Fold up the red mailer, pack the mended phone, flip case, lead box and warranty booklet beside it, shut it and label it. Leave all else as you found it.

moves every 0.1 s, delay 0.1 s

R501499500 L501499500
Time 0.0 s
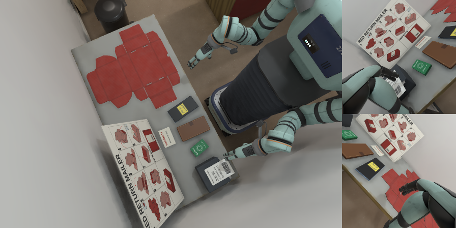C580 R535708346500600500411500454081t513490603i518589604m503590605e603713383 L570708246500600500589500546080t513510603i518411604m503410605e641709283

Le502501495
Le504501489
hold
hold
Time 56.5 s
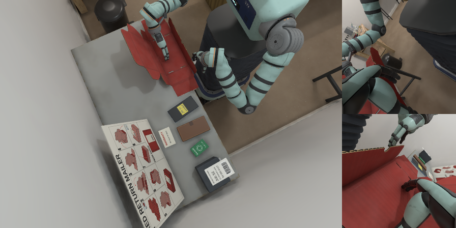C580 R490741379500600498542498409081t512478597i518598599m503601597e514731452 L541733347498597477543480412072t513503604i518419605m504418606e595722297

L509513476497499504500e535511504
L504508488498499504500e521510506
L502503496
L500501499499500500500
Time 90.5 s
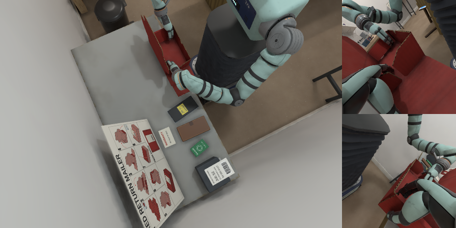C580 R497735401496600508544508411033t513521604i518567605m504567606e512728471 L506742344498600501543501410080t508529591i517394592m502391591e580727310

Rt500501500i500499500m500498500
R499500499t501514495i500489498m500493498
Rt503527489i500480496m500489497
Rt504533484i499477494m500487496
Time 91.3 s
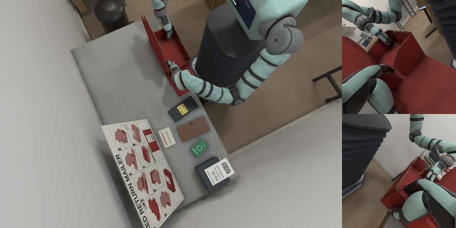C580 R495736402495599509544511411007t514531602i517550602m504552602e512728472 L506742345498600501543502410080t508529591i517394593m502392591e580727310

Rt503531483m500497500
R502498495499500500500
R502497496494501501500
R502496497490501501500i500492497
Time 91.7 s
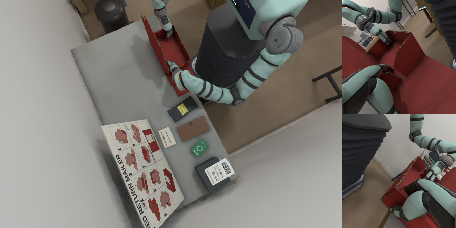C580 R495736402494600508544510410004t515532603i517549602m504550602e513730472 L506742345498600501543502410080t508529590i517394593m502392591e580727310

R502495498489501501500m500498499
R501494499488501502500t502529483e522515496
R501495499488501502500m500496498e524516494
R501496499489501502500i499490496
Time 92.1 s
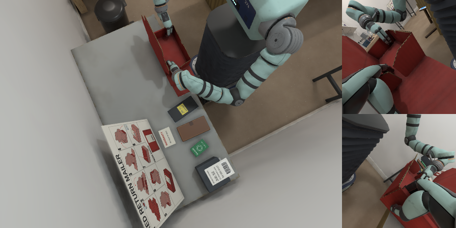C580 R495735403492599491542495409004t515534602i518550603m504551603e523736471 L506742344498600502543502410080t508529591i517394593m502391591e580727310

R501496498491500501500t502526485m500494497 Lt505489508i500506504
R501497498494500500500i499489495
R501498497497500500500t502525485
Rm501493496
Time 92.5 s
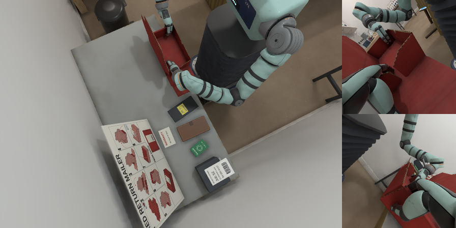C580 R495734403490598481541486410004t514535602i517551603m503552603e528739470 L506742344498600502543503410080t507529591i517394593m502391591e580727310

R501498497
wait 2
Rt499517492i500490498m500494499
Rt494492503i501491500m499491501
Rt494494502 Lt505490507i500505503
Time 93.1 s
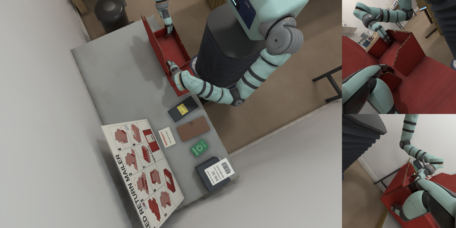C580 R495734403490598480541486410005t514534602i517551604m504552604e528739470 L506742344498600502543502410080t507529591i517394593m502391591e580727310

Rt494495501i501491499m499491500
Rt496495501i500491499m500490500
Rt498498500i499492498m501490498
Rt501502500i498493498m502491496
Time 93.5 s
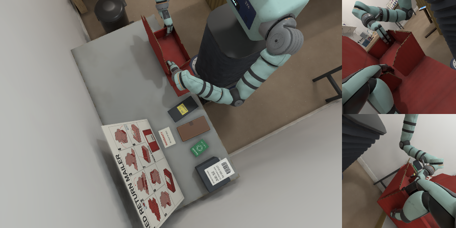C580 R496734402490597480542486410007t507525605i519545606m502545608e528739470 L506742344498600501543502410080t508529591i517394593m502391591e580727310

Rt501504500i497495498m502496496
Rt502506499i497497498m502502498
Rt504509498i497502500m501506499
Rt505511496i498506500m500507499
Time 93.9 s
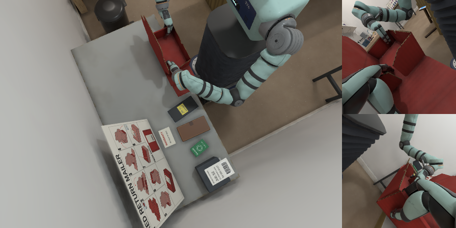C580 R496734402490597480542486410006t508528605i516546606m505547606e528739470 L506742344498600501543502410080t508529591i517394593m502391591e580727310

Rt506512495i500506500m499504498
Rt506511495i503504500m498499499
Rt506509496i504498499m499494499
L501511499t505491506m501503502
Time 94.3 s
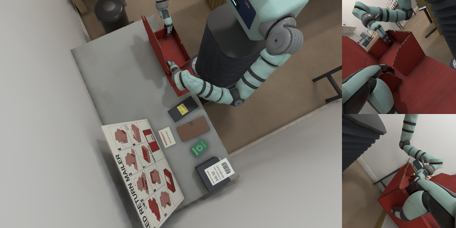C580 R495734403490597480541486410008t512532603i517553606m503552605e528739470 L506742344498600501543502410080t508529591i518394593m503391591e580727310

L501506499t505494505i500503502m501502502
Rt501496503 L502499499t505499501i500499499m501500500e498500501
Rt501495504i502499499 L502484500t505502498i500496497m501498499
Rt501495504 L501472500t504503497
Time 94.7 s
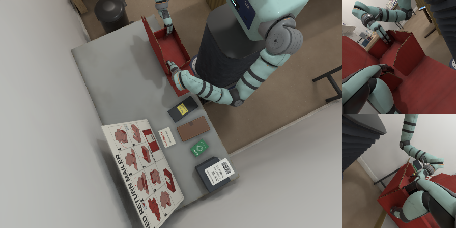C580 R495734402490597480542486410009t513529605i519550605m503550606e527739470 L506741344499600500543501410080t510528592i518394593m503392592e579726308

L502477500
Rt501503499 L502491501
Rt499496498
hold
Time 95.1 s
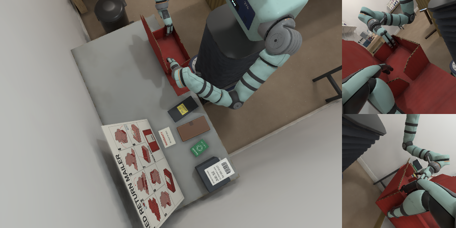C580 R495734402490597480542486410013t513524607i521550604m503549605e528739471 L507734344500600500544500410080t513531589i518390590m504389590e577723306

hold
hold
hold
Rt500500499 L502498500
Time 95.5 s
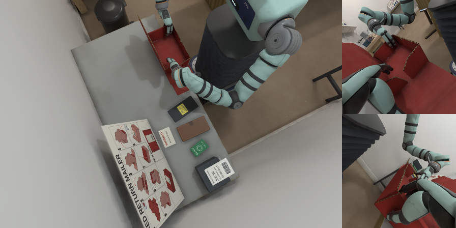C580 R495734402490597480541486410018t512519606i521550604m503548605e528739470 L506734344500600500544500410080t513531589i518390590m504389590e577723306

Rt500498498
Rt500498497
Rt500498497
Rt500500497
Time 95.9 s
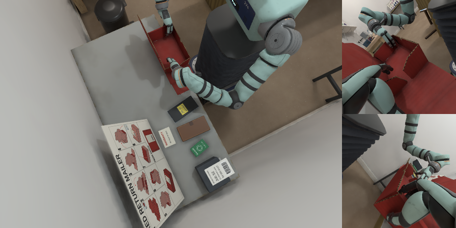C580 R495734402490597480541486410019t512517603i521550604m503548605e528739470 L507734344500600500544500410080t513531589i518390590m504389590e577722305

Rt500501498 L500489503t500495505i500506505m500506505
L498470507t500490509i500511509m500511509e486485494
Rt501504498 L494464518t500489509i500513509m500511509e477481498
Rt501507497 L489471533t500492506i500514509m500512508e471484509
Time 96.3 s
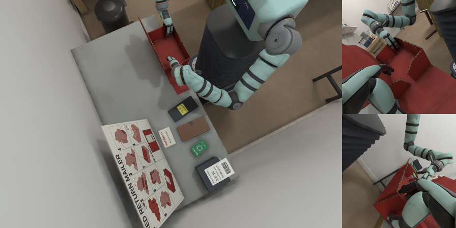C580 R495734402490597480541486410019t512517601i521550604m503547605e528739470 L506726346500600500544500410080t513525595i518397596m504397597e571717304

Rt501507496 L484480545t500495503i500513507m500512507e467490521
Rm500498499 L480487554t500496502i500513505m500513505e466493530
Rt500502498 L478492558t500495503i500513503m500512503e467494537
Rm500497499 L478494558t500493503m500511501
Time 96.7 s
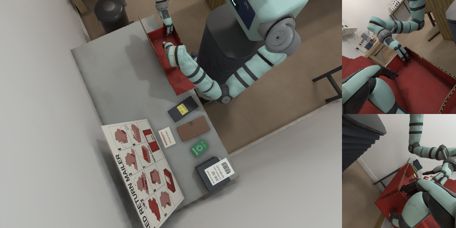C580 R495734402490597480542486410014t513522598i521550604m503547605e528739470 L498718367501600500544500410080t513517600i518414605m504412605e556712316

L480497556t500492503i500510500m500512500e473486531
L480503553t500489503i500511500m500511500e476480523
L484505539t500489502i500511500m500512500e483483516
L493502517t500491501i500512500m500512500e493493507
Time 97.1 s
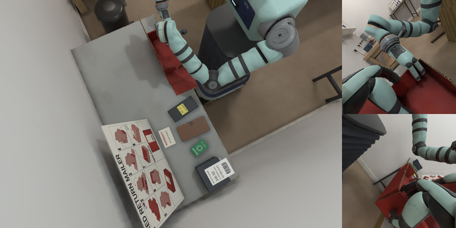C580 R495734402490597480542486410014t513522598i521550604m503547604e528739470 L488719391501600500544499410067t513507604i518428605m504426605e546704327

Lt500489500i500512500m500512500e499500501
Lt500489500i500512500m500512500
Lt500489500i500506500m500511500
L501499500t500488500i500506500m500506500
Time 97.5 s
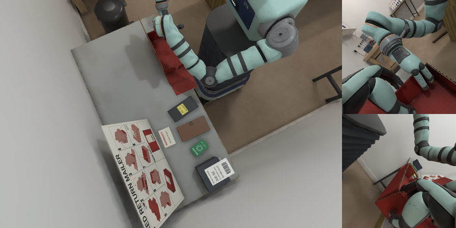C580 R495734402490597480542486410014t513522598i521550604m503547604e528739470 L487719393500600500544500410037t513492605i517443606m504442606e545704327

Lt500489500m500504500
Lt500489500
Lt500497500i500502500
Lt501490498i500507498m500504499
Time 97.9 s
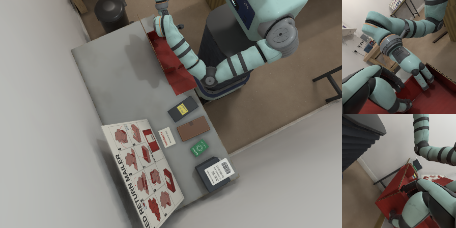C580 R495734402490597480542485410014t513522598i521550604m503547604e528739470 L487719393500600500544500410022t513481605i517446606m504446606e545704327

L501499500t500497500i500500499m500500499
L500501503500501500500t500496499i500501499m500501499
L500504506500503500500t500490497i500505498m500503498e498497502
L500508504t499500500i500498501m500499501e499497499
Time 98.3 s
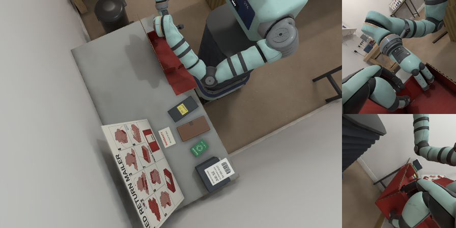C580 R495734402490597480542485410014t513522598i521550604m503547604e528739470 L487720394500600501543500410015t513476604i517449604m504448605e545704328

L500510501t500494499i500502500m500501500e501500497
L501506500t500504502i500495502m500497501
Li500497501
hold
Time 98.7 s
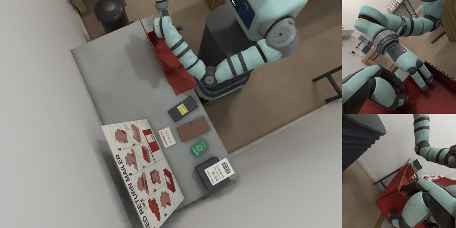C580 R495734402490597480542486410014t513522598i521550604m503547605e528739471 L486723395500600500541500409012t513474604i518448605m504449604e545704327

Lm499496501
Lm499496502
L501494500
L501490500i500499500e497490495
